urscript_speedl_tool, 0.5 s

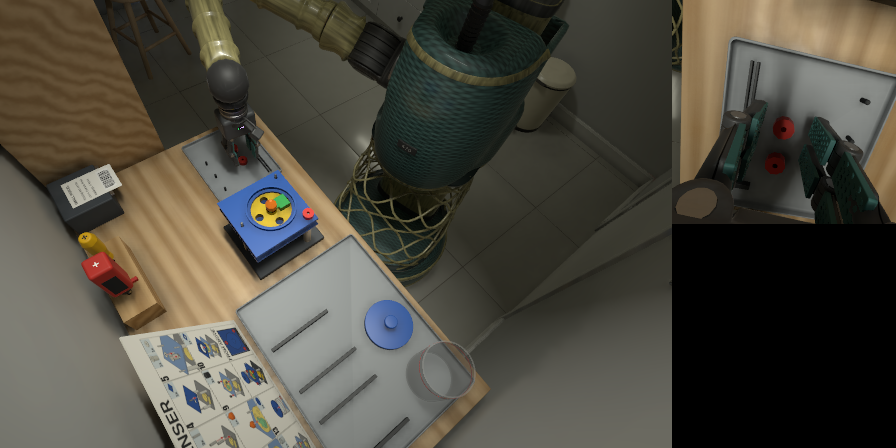R -174 816 637, 1 100 0, -84 0 -55, 44. Camera 879, 8 88 47, 100 -9 0

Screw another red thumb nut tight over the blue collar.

speedl(in_tool([-0.015, 0.000, 0.016, 0.00, -0.01, -0.12]), a=5)
rq_move(154)
